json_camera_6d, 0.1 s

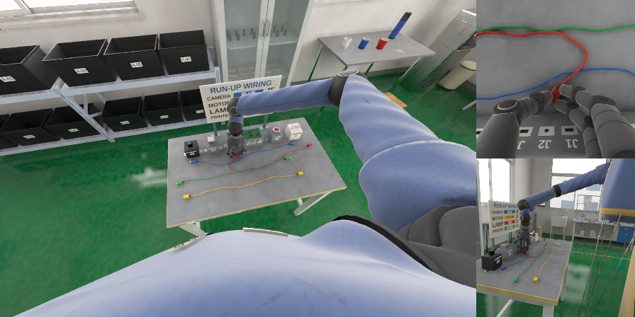R -11 -30 1027, 1 54 84, -99 10 -6, 7, tips 0 -17 176, 15 15 177, -15 9 177. Camera 883, 0 -53 -85
{"arm": {"position": [-0.011, -0.030, 1.027], "rotation": [0.112, 0.838, -0.534, -0.994, 0.098, -0.056], "gripper": 0.007, "thumb": [0.000, -0.017, 0.176], "index": [0.015, 0.015, 0.177], "middle": [-0.015, 0.009, 0.177]}}

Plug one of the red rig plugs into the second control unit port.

{"arm": {"position": [-0.013, -0.031, 1.029], "rotation": [0.185, 0.829, -0.529, -0.983, 0.158, -0.095], "gripper": 0.000, "thumb": [0.000, -0.014, 0.175], "index": [0.015, 0.014, 0.177], "middle": [-0.015, 0.006, 0.176]}}
